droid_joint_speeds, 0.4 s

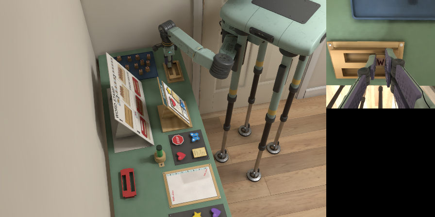R joints -118 105 77 129 70 91 -62, 450 277 846, 0 0 -100, 76 -64 0, 15. Torso joints 557. Base. Camera -524 1391 2316, 42 -45 -79, -77 -64 -5

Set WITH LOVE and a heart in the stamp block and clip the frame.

[0.00, 0.00, 0.01, 0.00, 0.01, 0.00, 0.00, 0.92, 0.000, 0.000, 0.000, 0.000]
